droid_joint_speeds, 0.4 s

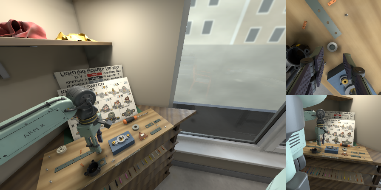R joints -66 104 67 124 -116 -100 -122, 582 -1 82, 0 -1 -100, 85 -53 0, 35. Torso joints 586. Base. Camera 236 -44 484, 77 -43 -47, -48 -87 0

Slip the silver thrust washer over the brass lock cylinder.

[-0.02, -0.04, 0.08, 0.06, 0.08, 0.05, 0.04, 0.71, 0.001, 0.000, 0.000, 0.000]
